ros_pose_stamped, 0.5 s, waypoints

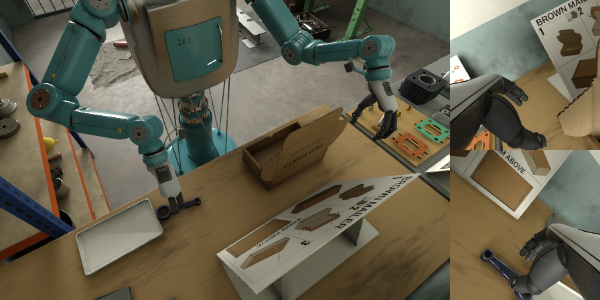R 531 -269 62, 0 0 -100, 99 -13 0, 39, tips 15 19 124, 21 74 125, 4 74 126. L 645 308 155, 7 -30 -95, -100 -4 -6, 68, tips 15 -5 124, 21 -88 126, 4 -89 125. Base. Camera 894 -293 722, -54 28 -80, 48 87 -3
right_pose: {position: {x: 0.5310, y: -0.2693, z: 0.0625}, orientation: {x: -0.752, y: -0.659, z: -0.001, w: 0.002}}
right_gripper: {position: 0.0395}
right_thumb: {thumb_x: 0.0148, thumb_y: 0.0193, thumb_z: 0.1242}
right_index: {index_x: 0.0209, index_y: 0.0738, index_z: 0.1254}
right_middle: {middle_x: 0.0041, middle_y: 0.0737, middle_z: 0.1257}
left_pose: {position: {x: 0.6452, y: 0.3077, z: 0.1546}, orientation: {x: 0.710, y: -0.687, z: 0.133, w: 0.083}}
left_gripper: {position: 0.0678}
left_thumb: {thumb_x: 0.0152, thumb_y: -0.0054, thumb_z: 0.1245}
left_index: {index_x: 0.0211, index_y: -0.0877, index_z: 0.1257}
left_middle: {middle_x: 0.0042, middle_y: -0.0886, middle_z: 0.1253}
base: {forward: 0.0000, left: 0.0000, turn_left: 0.000}

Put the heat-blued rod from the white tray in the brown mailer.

right_pose: {position: {x: 0.5317, y: -0.2777, z: 0.0544}, orientation: {x: -0.758, y: -0.653, z: -0.002, w: 0.001}}
right_gripper: {position: 0.0390}
right_thumb: {thumb_x: 0.0146, thumb_y: 0.0194, thumb_z: 0.1241}
right_index: {index_x: 0.0209, index_y: 0.0739, index_z: 0.1253}
right_middle: {middle_x: 0.0041, middle_y: 0.0730, middle_z: 0.1257}
left_pose: {position: {x: 0.6452, y: 0.3079, z: 0.1543}, orientation: {x: 0.710, y: -0.687, z: 0.132, w: 0.083}}
left_gripper: {position: 0.0682}
left_thumb: {thumb_x: 0.0154, thumb_y: -0.0054, thumb_z: 0.1246}
left_index: {index_x: 0.0211, index_y: -0.0878, index_z: 0.1257}
left_middle: {middle_x: 0.0042, middle_y: -0.0881, middle_z: 0.1253}
